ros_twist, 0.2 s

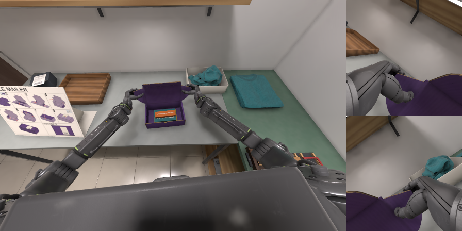R 618 -128 166, 56 79 -26, 82 -58 0, 31, tips 12 17 105, 18 60 106, 3 60 105, -11 60 102, -23 63 92. L 614 140 166, 58 -77 -26, -80 -60 0, 29, tips 13 -18 105, 17 -60 105, 3 -60 105, -10 -60 102, -24 -61 92. Base. Head -6 57. Camera 123 -7 661, 53 -5 -84, -10 -100 0

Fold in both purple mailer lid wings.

right_twist: {linear: {x: -0.020, y: 0.017, z: 0.002}, angular: {x: 0.00, y: 0.00, z: -0.11}}
right_gripper: {position: 0.021}
right_thumb: {thumb_x: -0.001, thumb_y: -0.018, thumb_z: 0.001}
right_index: {index_x: 0.000, index_y: -0.009, index_z: 0.000}
right_middle: {middle_x: 0.000, middle_y: -0.002, middle_z: 0.000}
right_ring: {ring_x: 0.000, ring_y: -0.012, ring_z: 0.000}
right_little: {little_x: 0.000, little_y: -0.022, little_z: -0.005}
left_twist: {linear: {x: -0.016, y: -0.018, z: 0.002}, angular: {x: 0.00, y: 0.00, z: 0.13}}
left_gripper: {position: 0.012}
left_thumb: {thumb_x: 0.000, thumb_y: -0.033, thumb_z: 0.000}
left_index: {index_x: 0.000, index_y: 0.031, index_z: 0.000}
left_middle: {middle_x: 0.000, middle_y: 0.012, middle_z: 0.000}
left_ring: {ring_x: 0.000, ring_y: 0.012, ring_z: 0.000}
left_little: {little_x: -0.001, little_y: 0.006, little_z: 0.000}
cmd_vel: {linear: {x: 0.000, y: 0.000}, angular: {z: 0.00}}
head: {pan: 0.00, tilt: 0.00}
